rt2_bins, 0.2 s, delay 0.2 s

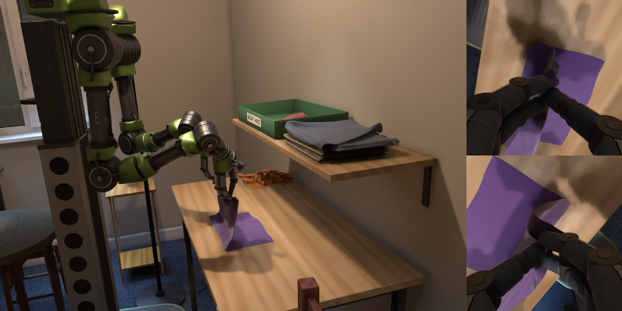R 433 -197 189, 4 0 -100, -69 -72 -3, 0, tips 0 -7 146, 12 4 147, -12 3 147. L 400 16 188, 3 0 -100, 93 37 3, 0, tips 0 8 145, 12 -4 147, -12 -6 147. Base. Camera 322 -1433 670, 11 96 -27, 99 -13 -6

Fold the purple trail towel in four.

0 115 126 129 128 128 128 255 128 128 128 128 128 128 128 128 128 115 126 129 128 128 128 255 128 128 128 128 128 128 128 128 128 128 128 128
